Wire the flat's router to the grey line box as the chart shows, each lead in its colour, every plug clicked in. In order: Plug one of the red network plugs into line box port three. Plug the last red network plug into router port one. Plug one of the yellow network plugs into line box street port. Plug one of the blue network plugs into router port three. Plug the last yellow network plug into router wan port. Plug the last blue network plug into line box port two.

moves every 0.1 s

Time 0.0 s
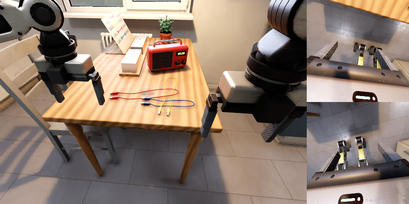C541 R541562292500600500600500492110e610517274 L449568326500600500600500492110e391523284

hold
L500493500
L500481500
L500476500
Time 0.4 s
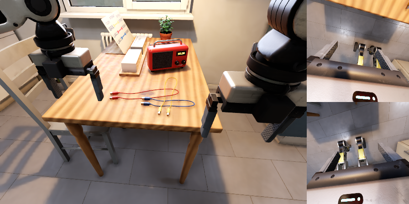C541 R541562292500600500600500492110e610517274 L449563326500600500600500492110e391521284

L500479500
L500487500
hold
L500499500
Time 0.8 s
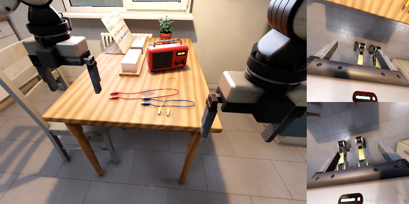C541 R541562292500600500600500492110e610517274 L449558326500600500600500492110e392519284

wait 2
B501500498
B503500492
B505500484
B508500476
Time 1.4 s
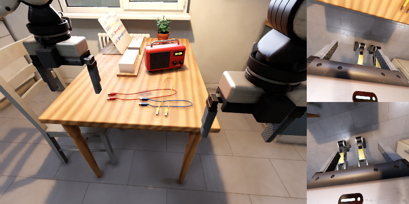C541 R541562292500600500600500492110e610517274 L449558326500600500600500492110e392519284

L501500500 B511500468
B513499460
R501500500 B515499453
B518499447
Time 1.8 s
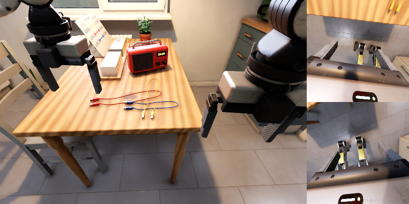C541 R541562292500600500600500492110e610517274 L449558326500600500600500492110e392519285

B520499442
L500500501 B522499436
B523499431
L501500500 B524498427
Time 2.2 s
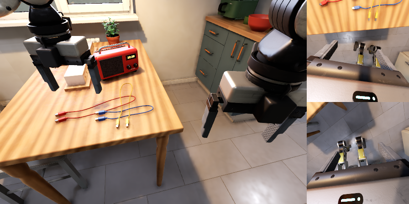C541 R541562292500600500600500492110e612517272 L449558326500600500600500492110e394519289

B525498424
L501500500 B526498421
B527498419
B527498418
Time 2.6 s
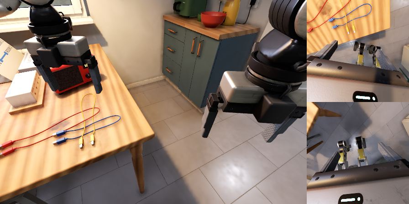C541 R541562292500600500600500492110e612517272 L449558326500600500600500492110e395519290

B527498418
B527498419
B527498420
B526498422
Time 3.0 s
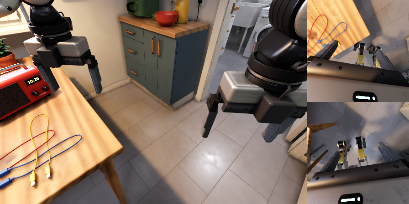C541 R541562292500600500600500492110e610517274 L449558326500600500600500492110e392519285

B525498425
B524499429
B522499434
B520499439
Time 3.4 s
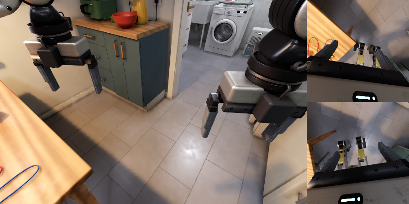C541 R541562292500600500600500492110e612517273 L449558326500600500600500492110e394519288

B518499444
B517499451
B514499458
L499500500 B512500465
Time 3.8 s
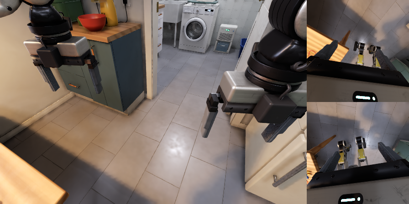C541 R541562292500600500600500492110e610517274 L449558326500600500600500492110e392519284

B509500472
B507500479
B504500487
R499500500 L499500499
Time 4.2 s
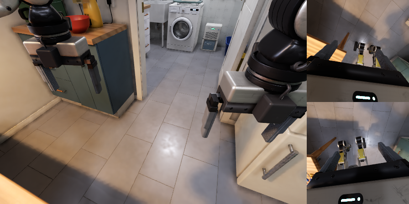C541 R541562292500600500600500492110e610517274 L449558326500600500600500492110e392519284

B503500503
B508500508
B513500511
B518500515
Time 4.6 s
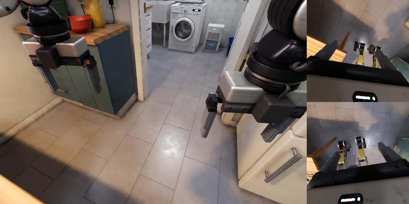C541 R541562292500600500600500492110e610517276 L449558326500600500600500492110e392519285

B523500520
B529501525
B533501529
B537501532
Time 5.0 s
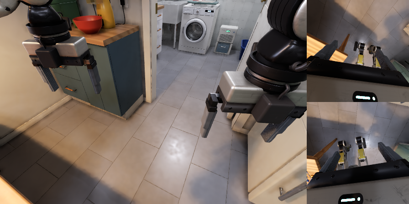C541 R541562292500600500600500492110e610517274 L449558326500600500600500492110e392519284

B542501536
L500500500 B546502540
B550502544
L499500500 B553502547
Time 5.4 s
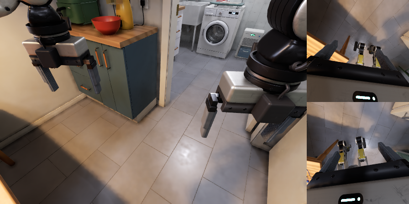C541 R541562292500600500600500492110e610517275 L449558326500600500600500492110e392519284

B557503550
B560503552
R499500501 B563503555
B565503557
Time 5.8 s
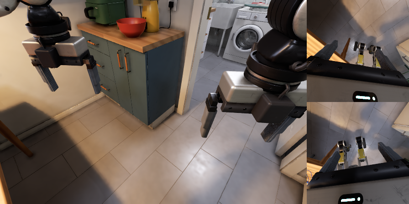C541 R541562293500600500600500492110e610517275 L449558326500600500600500492110e392519284

B567504559
B569504561
B571504563
B572504563
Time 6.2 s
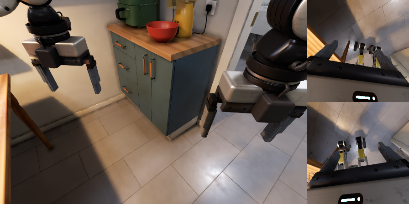C541 R541562293500600500600500492110e610517275 L449558326500600500600500492110e392519284

B573505564
B574505564
B574504565
B573504564
